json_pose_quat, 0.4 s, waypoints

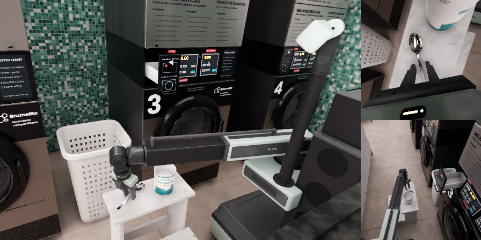R 303 747 520, 13 -23 -96, -87 -49 0, 31. Camera -522 1054 1331, 75 -50 -43, -52 -85 8
{"arm": {"position": [0.303, 0.747, 0.520], "rotation": [0.066, 0.856, -0.500, 0.115], "gripper": 0.031}}

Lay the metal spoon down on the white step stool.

{"arm": {"position": [0.303, 0.747, 0.588]}}
